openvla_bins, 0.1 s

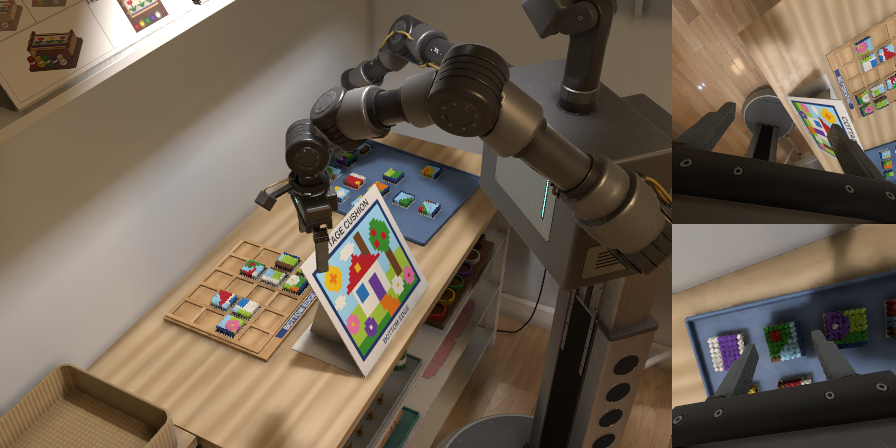R -13 -187 2311, -22 65 73, 56 -52 64, 65. L -41 38 1411, 3 79 61, -29 -58 76, 110. Base. Camera 1330, -3 -79 -61

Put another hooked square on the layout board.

128 132 131 128 128 128 150 128 128 128 128 128 128 255 128 128 128
